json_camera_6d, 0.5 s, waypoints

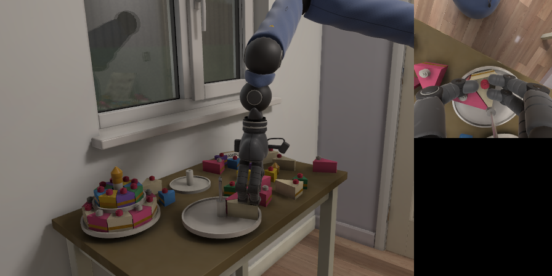R 117 157 869, 0 98 20, -34 19 -92, 15, tips 0 -19 158, 15 19 160, -15 18 160. Base. Camera 441, -4 -97 -25
{"arm": {"position": [0.117, 0.157, 0.869], "rotation": [0.941, 0.071, -0.331, -0.338, 0.191, -0.921], "gripper": 0.015, "thumb": [0.000, -0.019, 0.158], "index": [0.015, 0.019, 0.160], "middle": [-0.015, 0.018, 0.160]}, "base": [0.000, 0.000, 0.000]}

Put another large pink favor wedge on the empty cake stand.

{"arm": {"position": [0.128, 0.122, 0.886], "rotation": [0.922, 0.082, -0.378, -0.387, 0.190, -0.902], "gripper": 0.018, "thumb": [0.000, -0.020, 0.158], "index": [0.015, 0.020, 0.160], "middle": [-0.015, 0.020, 0.160]}, "base": [0.000, 0.000, 0.000]}
